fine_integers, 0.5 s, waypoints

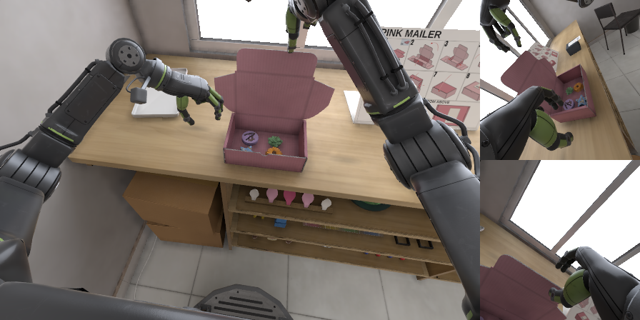R 642 -30 1127, 35 -1 -94, 94 0 35, 40, tips 15 19 124, 23 74 125, 6 75 125, -10 40 66, -21 39 60. L 537 172 954, 6 -16 -99, -33 93 -17, 56, tips 15 -11 124, 24 -82 125, 6 -83 125, -10 -40 66, -22 -39 60. Base. Head 8 53. Camera 98 12 1372, 59 8 -80, 14 -99 0
64205,-3039,112743,20315,20220,3576,4029,1495,1933,12427,2328,7438,12525,624,7485,12534,-983,3994,6639,-2134,3920,5987,53678,17199,95387,-5322,30498,-2635,5633,1547,-1100,12416,2381,-8203,12542,581,-8264,12540,-1024,-4005,6596,-2179,-3895,5958,0,0,0,1412,9241

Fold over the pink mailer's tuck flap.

64195,-3028,112745,20317,20222,3580,4015,1498,1874,12418,2325,7433,12527,699,7486,12512,-985,3993,6644,-2098,3846,5944,55472,17674,95712,-8983,30355,-4542,4451,1555,-1549,12419,2380,-7721,12544,578,-7783,12545,-1029,-3997,6599,-2181,-3969,5876,-8,12,4,1429,9219
